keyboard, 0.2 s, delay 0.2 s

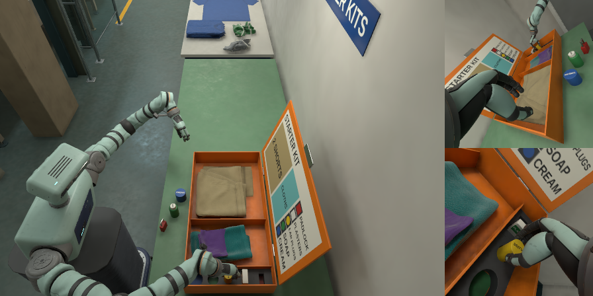R 28 1160 368, 0 100 0, 100 0 1, 25, tips 13 19 104, 18 57 105, 3 57 105. L -192 996 967, 16 97 -20, -62 26 74, 32, tips 13 -17 104, 18 -62 105, 3 -62 105. Base. Camera 1238, 0 74 67, 100 0 0

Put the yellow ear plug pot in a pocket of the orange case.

R> f5 x15
